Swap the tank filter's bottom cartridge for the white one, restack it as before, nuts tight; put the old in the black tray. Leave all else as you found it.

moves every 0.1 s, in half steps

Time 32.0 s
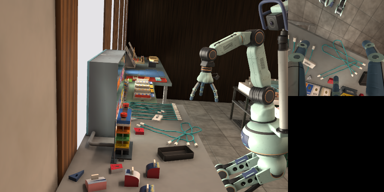C515 R593594643499600501492501400142t500418647i571541647m429541647e668506679

hold
R500494500
R500482500e503484499
R500468500e501466498
R500456500e502456496
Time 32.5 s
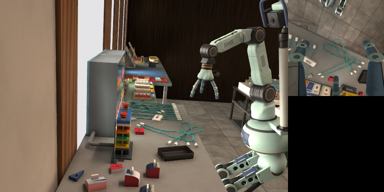C515 R593588643499600501492501400142t500418647i571541647m429541647e668503679

R498448499e503456499
R500450500e503458499
R499456502e503460499
R499462502e501462498
R500462500e501462498
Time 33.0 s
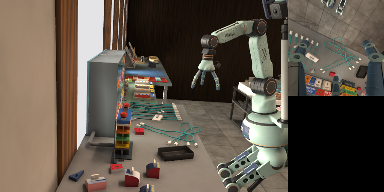C515 R593575643499600501492501400142t500418647i571541647m429541647e669491679

R500460500e501460498
R500462500e498458499
R500474500e496458498
Re496476498
hold
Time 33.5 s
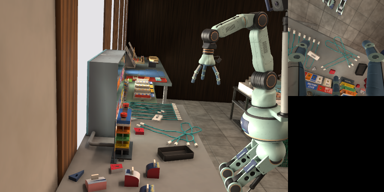C515 R593569643500600501492501400142t500418647i571541647m429541647e668481678

R503500499
hold
hold
hold
B501501500
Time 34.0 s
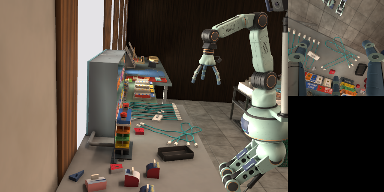C515 R593569643499600501492501400142t500418647i571541647m429541647e668482678

B502504500
B503507500
B505509501
B507512501
B508514501
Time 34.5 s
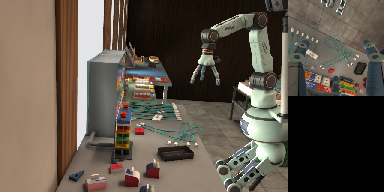C515 R590569639499600500492500400142t500418647i571541647m429541647e666482674

B509517501
B510519501
B512522501
B513524502
B514527502
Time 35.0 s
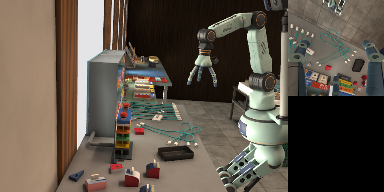C515 R583569627499600501493500400142t500418647i571541647m429541647e659482664

B515528502
B516530502
B517532502
B518533502
B519535502
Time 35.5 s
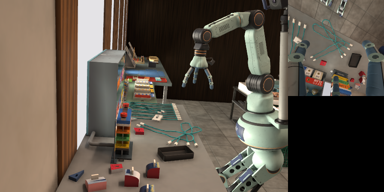C515 R573569609499600501494500400142t500418647i571541647m429541647e649482647

B520536502
B520537502
B520538502
B520538503
B521539503
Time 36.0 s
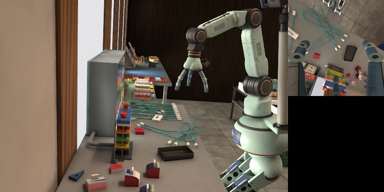C515 R561569588499600501495501400142t500418647i571541647m429541647e637482627

B522540502
B522540502
B521539503
B520539503
B520538502
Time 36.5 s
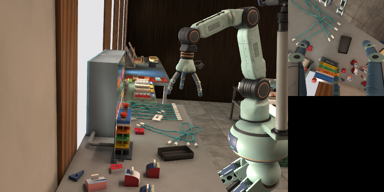C515 R549569566499600501496501400142t500418647i571541647m429541647e624482606

B520537502
B520537502
B520536502
B519535502
R500500500 B518533502
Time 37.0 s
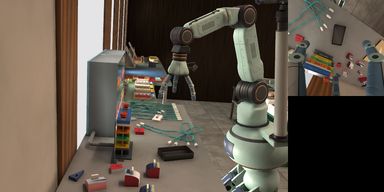C515 R538569546499600501496501400142t500418647i571541647m429541647e613482586

B517532502
B516530502
B515528502
B514526502
B513524502
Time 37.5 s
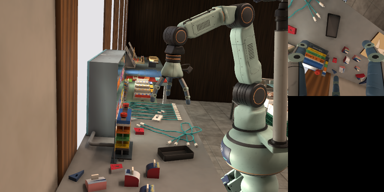C515 R529569529499600501497501400142t500418647i571541647m429541647e604482569

B512521501
B510519501
B509517501
B508515501
B506512501
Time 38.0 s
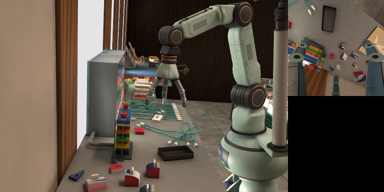C515 R524569519499600501498501400142t500418647i571541647m429541647e598482559

B504509501
B503506500
B502503500
hold
hold
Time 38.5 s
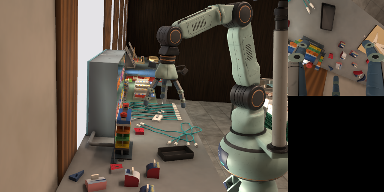C515 R523569517499600501498501400142t500418647i571541647m429541647e596482556

hold
hold
hold
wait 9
R493486508500508500500t500509500i492495500m508495500
R486474517500520500500t500512500i490494500m510494500
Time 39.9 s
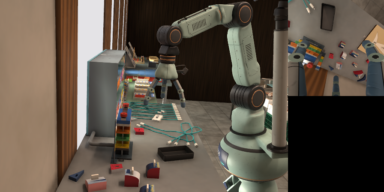C515 R522567518499600501495501400142t500420647i569540647m431540647e596482557

R476480532500548500500t500511500i490495500m510495500
R466494545500576500500t500508499i491495499m509495499
R464502546500590500500t500506500i491495500m509495500
R467508544500592500500t500505500i491494500m509494500
R472510539500592500500t500506500i490494500m510494500
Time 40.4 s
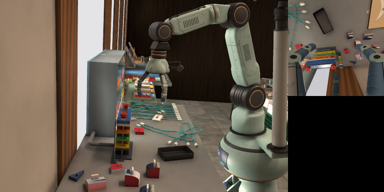C515 R514566529500600500433500426109t500435647i553531647m447531647e593482558

R474510536500594500500t500507500i490494500m510494500
R473510533500594500500t500508500i490495500m510495500
R473510533500594500500t500508500i490494498m510494498
R476508532500594500500t500508500i490494494m510494494
R478510532500594500500t500508500i490494491m510494491
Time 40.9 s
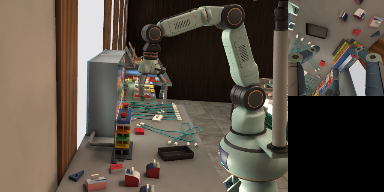C515 R507568538500600500400500506077t500447647i538522645m462522645e589484558

R477510531501596498500t500509500i489493488m511494488
R475508530501594498500t500511495i496498494m504498494
R476508532502594501500t500512491i496498495m504498495
R476508532502596501500t500512489i498499498m502499498
R476510532500596500500t500512492i496498498m504498498
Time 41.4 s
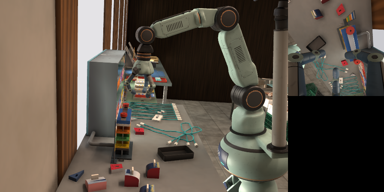C515 R500571547500600500443500582051t500464639i528516634m472516634e583487560

R476510532500594500500t500515496i486492491m514492491
R475508534500594500500t500499500i499500499m501499499
R475510534500594500500t500497498
R474512536501594498500t500497498i504502503m496502503
R472512539501594498500t500500498i503502502m497502502
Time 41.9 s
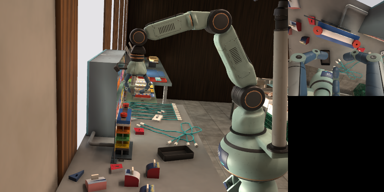C515 R494573556500600500529500596042t500469634i524514632m476514632e577490562

R468512542502596501500i502501501
R464516546502592501500
R464522546500570500500
R467526544500546500500
R478522532502524501500
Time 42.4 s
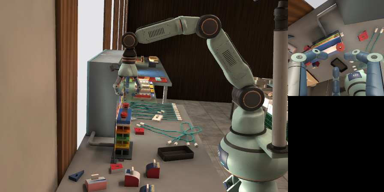C515 R484578569500600499585500553044t500470633i526515633m475515633e568496566

R490516515502508501500
R497510505
R499506502
hold
hold
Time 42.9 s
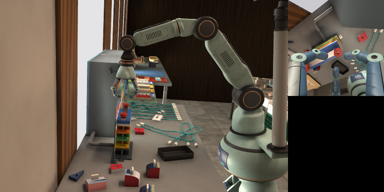C515 R483581571500600500587500550044t500470633i526515633m475515633e567497566

hold
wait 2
R502516501
R504532505
R505542507
R505546507
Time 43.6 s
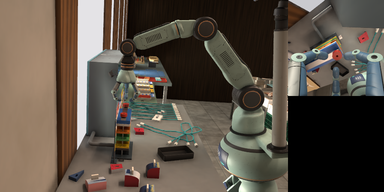C515 R484587572500600500587500550044t500470633i526515633m474515633e566498567

R503538504
R502526501t500508500i495497500m505497500
Rt500514500i490494500m510494500
Ri490494500m511494500
R500500500t500499499i499499499m502499499
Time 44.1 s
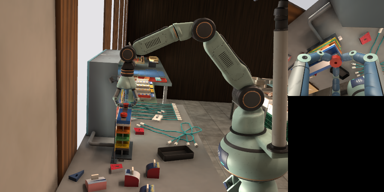C515 R484593572500600500587500550026t500480634i519511633m482511633e565499567

Rt500501496i496498496m504498496
Rt500506494i490494492m510494491
R500500500500492500500t500510493i486492490m514492489
R500498500500452500500t500509495i488493492m513493491
R500498500500408500500t500505498i493496496m508496495
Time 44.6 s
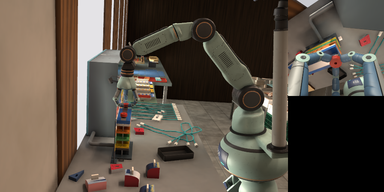C515 R484593572500600500578500563024t500479631i517510631m482509631e564499567

R500498500499388502500i494496496
R501498498499384502500t500505497i493495495m509496494
R501498498500382500500t500506496i492494494m511495493
R500498500500382500500t500508495i490493493m512495492
R500498500499384502500i489493492m513494492
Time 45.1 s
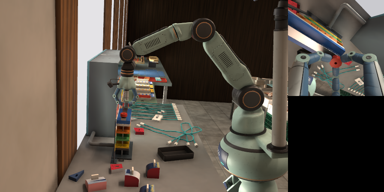C515 R484593572500600500481500598024t500480631i517510631m482510631e564499567

R502498501499382502500
R502498501500382500500
R500498500500382500500
R500498500499384502500
R502498501499382502500
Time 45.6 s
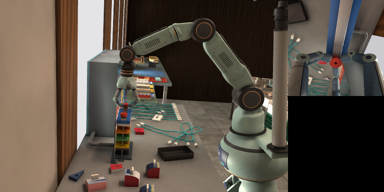C515 R484593572500600500404500527024t500480631i517510631m483510631e564499567

R502498501500382500500
R502498501500382500500
R502498501499384502500
R502498501499382502500
R502498501500382500500
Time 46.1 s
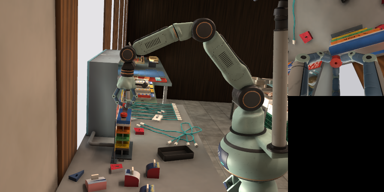C515 R484593572500600500434500425024t500480631i517510631m483510631e565499567

R502498501500382500500
R502498501499384502500
R502498501499382502500
R502498501500384500500
R500498500500384500500
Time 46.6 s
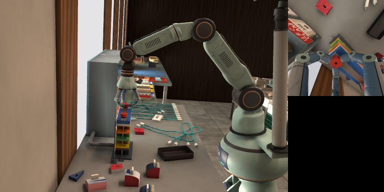C515 R484593572500600500538500407024t500480631i517510631m483510631e565499567

R500498500499384502500
R500498500499390502500t500506497i491494494m510495494
R500498500500432500500t500502499i497498498m504498498
R500498500500476500500t500499500i501500500m499500500
Rt500497500i503502500m497502500
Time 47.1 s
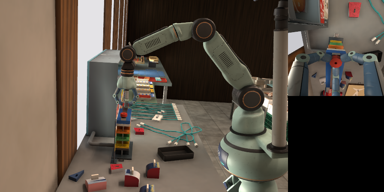C515 R484593572500600500591500458025t500479631i518511631m482510632e565499567

Rt500495500i504502500m496503500
Rt500491500i508504500m493505500
Rt500493501i506503501m494504501
hold
Rt500499501i501501501
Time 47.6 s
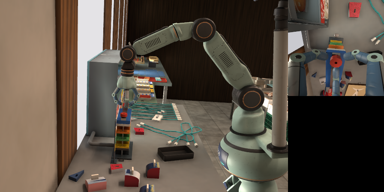C515 R484593572500600500591500457043t500470632i525515632m475515632e565499567

hold
hold
R500500500500548500500
R500500500501598498500
R500500500501616498500
R500500500501616498500
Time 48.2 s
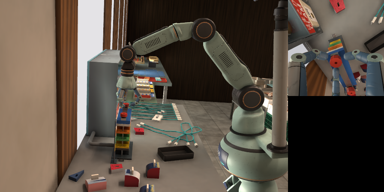C515 R484593572500600500552500414044t500470632i526515632m474515632e565499567

R500500500500616500500
R500500500500616500500
R500500500501618498500
R500500500501616498500
R500500500500616500500
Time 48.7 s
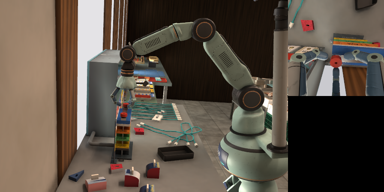C515 R484593572500600500446500416044t500470632i526515632m474515632e565499567

R500500500500616500500
R500500500498616499500
R500500500498618499500
R500500500501616498500
R500500500501616498500
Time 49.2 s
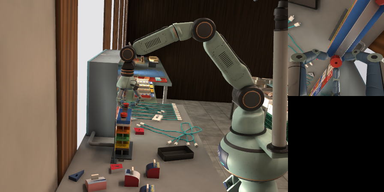C515 R484593572500600500400500510044t500470632i526515632m474515632e565499567

R500500500501618498500
R500500500500618500500
R500500500500618500500
R500500500501616498500
R500500500501616498500
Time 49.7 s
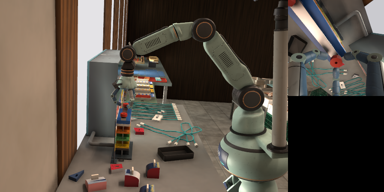C515 R484593572500600500465500594044t500470632i526515632m474515632e564499567

R500500500500616500500
R500500500500618500500
R500500500501616498500
R500500500501618498500
R500500500500608500500t500507500i495497500m505497500
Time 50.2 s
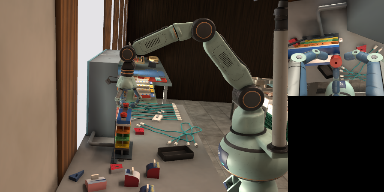C515 R484593572500600500568500573044t500470632i526515632m474515632e564499567

R500500500500568500500t500513500i490494500m510494500
Rt500512500m510494500
Rt500501500i498499500m502499500
Rt500500497i498498497m502498497
Rt500504495i492495493m508495493
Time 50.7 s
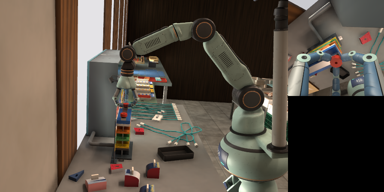C515 R484593572500600500587500549027t500478632i519511632m481511632e564499567

Rt500510494i487492490m513492490
Rt500509495i488493492
R500496500500492500500t500511495i487492492m514492492
R500496500500452500500
R501498498499408502500
